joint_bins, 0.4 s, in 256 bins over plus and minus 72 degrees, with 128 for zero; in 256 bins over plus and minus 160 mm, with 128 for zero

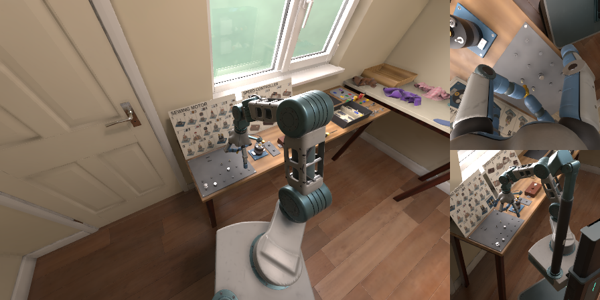R joints 31 -57 21 107 -3 52 -83, 530 90 862, -2 3 -100, -37 93 3, 6, tips 0 -12 127, 98 0 156, 0 12 128, -98 0 155. Torso joints 529. Base. Head -1 50. Camera 17 162 1496, 64 -1 -77, -1 -100 0

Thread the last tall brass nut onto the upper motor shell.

137 136 139 111 129 137 54 0 128 128 128 128 128 128 128 128 128 128 128 128 128 128 128 128 128 128
